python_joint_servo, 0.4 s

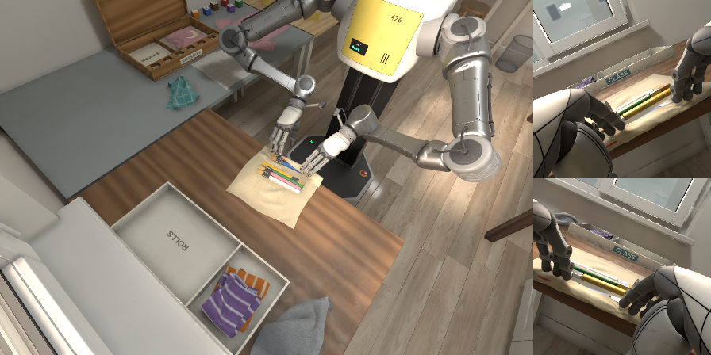R joints 51 46 -99 131 -17 -83 118, 496 -60 8, 32 24 -92, 95 0 33, 87, tips 10 -2 134, 24 103 136, 7 101 135, -12 104 131. L joints 66 45 -115 131 -14 -86 133, 495 55 9, 32 -24 -92, -94 0 -33, 90, tips 10 2 134, 25 -104 136, 7 -105 135, -11 -104 131. Torso joints 678. Base. Camera 1082 261 774, -46 -31 -83, -63 77 6
right.servo_j([0.883, 0.810, -1.722, 2.289, -0.288, -1.454, 2.063])
right.gripper.move(0.087)
right.move_thumb(0.010, -0.002, 0.134)
right.move_index(0.024, 0.103, 0.136)
right.move_middle(0.007, 0.101, 0.135)
right.move_ring(-0.012, 0.104, 0.131)
left.servo_j([1.147, 0.779, -2.006, 2.294, -0.249, -1.494, 2.329])
left.gripper.move(0.090)
left.move_thumb(0.010, 0.002, 0.134)
left.move_index(0.025, -0.104, 0.136)
left.move_middle(0.007, -0.105, 0.135)
left.move_ring(-0.011, -0.104, 0.131)
torso.move(0.678)
base.move(0.000, 0.000, 0.000)

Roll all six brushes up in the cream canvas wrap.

right.servo_j([0.883, 0.811, -1.720, 2.286, -0.272, -1.444, 2.063])
right.gripper.move(0.088)
right.move_thumb(0.010, -0.002, 0.133)
right.move_index(0.025, 0.103, 0.135)
right.move_middle(0.006, 0.102, 0.135)
right.move_ring(-0.011, 0.104, 0.131)
left.servo_j([1.144, 0.781, -2.004, 2.293, -0.235, -1.479, 2.332])
left.gripper.move(0.074)
left.move_index(0.025, -0.103, 0.136)
left.move_middle(0.006, -0.095, 0.136)
left.move_ring(-0.011, -0.101, 0.132)
